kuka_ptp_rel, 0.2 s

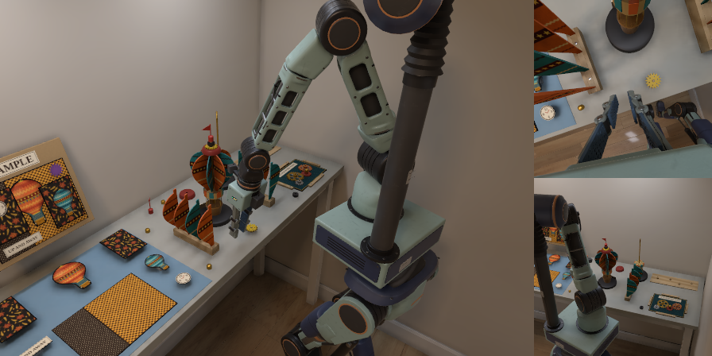R joints -69 22 -19 136 -12 13 53, 304 257 72, 24 2 -97, 17 -99 2, 24. Torso joints 377. Base. Camera -421 797 794, 64 -57 -52, -65 -76 3

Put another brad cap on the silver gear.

PTP_REL {A1 -9.47, A2 3.26, A3 -3.54, A4 -3.06, A5 -1.27, A6 -1.51, A7 5.41}
